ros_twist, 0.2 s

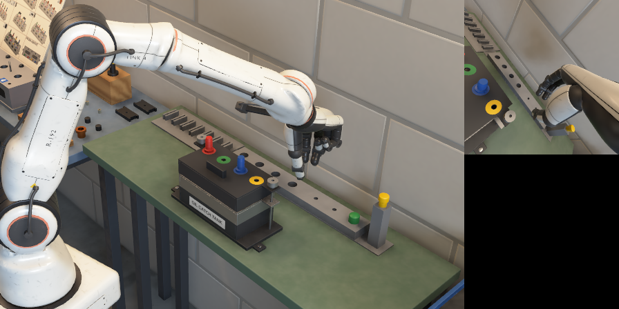R 620 -284 175, 9 -5 -99, 98 17 7, 38, tips 21 37 177, 34 96 178, 9 96 178, -14 57 94, -30 55 84. Base. Camera -578 -896 1059, 69 47 -54, 57 -82 2

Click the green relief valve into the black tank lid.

twist: {linear: {x: 0.091, y: -0.204, z: -0.059}, angular: {x: -0.04, y: 0.03, z: 0.56}}
gripper: {position: 0.038}
thumb: {thumb_x: 0.000, thumb_y: 0.000, thumb_z: 0.000}
index: {index_x: 0.000, index_y: 0.000, index_z: 0.000}
middle: {middle_x: 0.000, middle_y: 0.000, middle_z: 0.000}
ring: {ring_x: 0.000, ring_y: 0.000, ring_z: 0.000}
little: {little_x: 0.000, little_y: 0.000, little_z: 0.000}
cmd_vel: {linear: {x: 0.000, y: 0.000}, angular: {z: 0.00}}
